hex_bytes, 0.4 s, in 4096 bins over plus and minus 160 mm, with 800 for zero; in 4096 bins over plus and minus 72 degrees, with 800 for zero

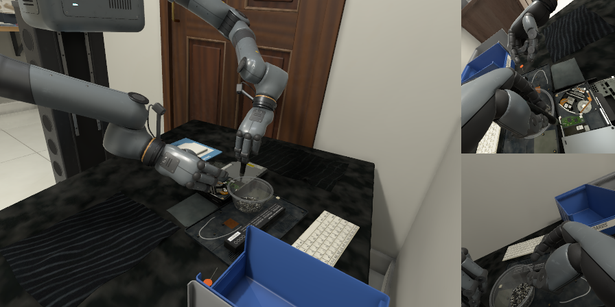R -8 326 562, 72 50 48, 55 -1 -83, 8, tips 17 29 123, 25 64 125, 6 44 75, -13 40 67. L 63 339 687, -3 100 5, 37 -3 93, 8, tips 16 -34 123, 25 -58 124, 6 -59 124, -14 -43 56. Base. Camera 960, 3 44 90, 100 -7 0

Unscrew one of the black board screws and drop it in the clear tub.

800800800800800800E9B8008008008008008008008008008008008007FD83781281E801D17FFF800800800800800800800800800800800800800800800
